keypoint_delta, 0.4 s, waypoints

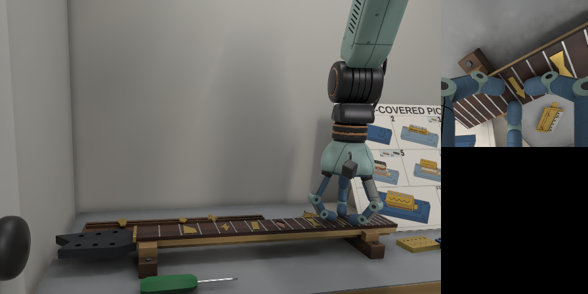R 234 224 586, 1 100 0, -66 0 75, 25, tips 0 -20 132, 18 10 133, -17 10 133. Base. Camera 1157, 1 16 99, 100 -3 0

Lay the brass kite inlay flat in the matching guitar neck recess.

R440474513484500495515500503t500502500i498499499m502499499
